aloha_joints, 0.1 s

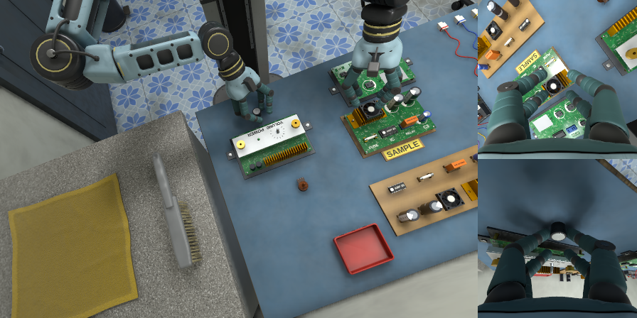R joints 75 35 -103 130 -142 69 161, 379 -8 27, 41 29 -86, -57 82 0, 21, tips 19 -17 131, 19 20 131, -19 18 131, -19 -17 131. L joints 75 67 -76 129 -115 82 -59, 461 224 124, 40 -1 -92, -48 -86 -20, 28, tips 19 22 131, 19 -22 131, -19 -22 131, -19 22 131. Torso joints 712. Base. Camera 731 -40 660, -35 -7 -93, 19 97 -14
[1.304, 1.170, -1.333, 2.254, -2.016, 1.426, -1.031, 0.25, 0.019, 0.022, 0.131, 0.019, -0.022, 0.131, -0.019, -0.022, 0.131, -0.019, 0.022, 0.131, 1.314, 0.617, -1.800, 2.267, -2.478, 1.209, 2.804, 0.19, 0.019, -0.017, 0.131, 0.019, 0.020, 0.131, -0.019, 0.018, 0.131, -0.019, -0.017, 0.131, 0.712, 0.000, 0.000, 0.000]

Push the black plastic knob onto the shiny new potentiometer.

[1.292, 1.108, -1.294, 2.201, -1.953, 1.501, -0.681, 0.26, 0.019, 0.022, 0.131, 0.019, -0.022, 0.131, -0.019, -0.022, 0.131, -0.019, 0.022, 0.131, 1.324, 0.620, -1.796, 2.275, -2.466, 1.213, 2.804, 0.06, 0.019, -0.016, 0.131, 0.019, 0.018, 0.131, -0.019, 0.015, 0.131, -0.019, -0.015, 0.131, 0.712, 0.000, 0.000, 0.000]
